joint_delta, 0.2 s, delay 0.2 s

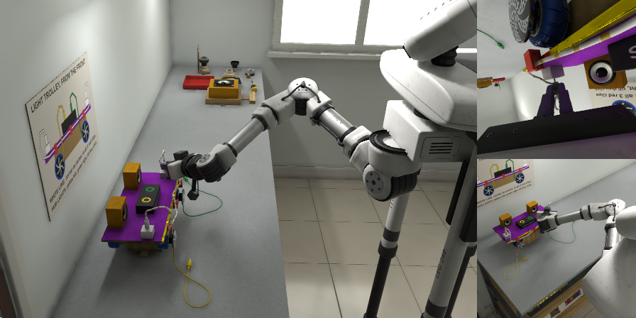R joints 65 110 -109 110 -148 81 -68, 831 -276 176, 60 -72 -35, 77 64 0, 10. Torso joints 640. Base. Camera 724 983 868, -8 -88 -47, -100 8 2

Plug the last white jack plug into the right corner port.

R494489488495492500505491
